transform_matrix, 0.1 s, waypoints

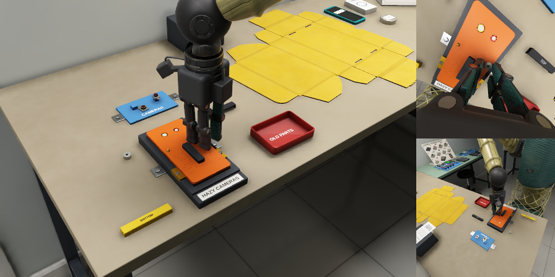R 732 42 48, 0 -1 -100, 43 -90 1, 21. Base. Camera 205 328 536, 67 -37 -64, -48 -88 1
matrix: 0.903 0.430 -0.002 0.732 0.430 -0.903 -0.008 0.042 -0.005 0.006 -1.000 0.048; gripper: 0.021
base: 0.000 0.000 0.000

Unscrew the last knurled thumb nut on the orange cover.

matrix: 0.957 0.289 -0.003 0.731 0.289 -0.957 -0.007 0.045 -0.005 0.005 -1.000 0.048
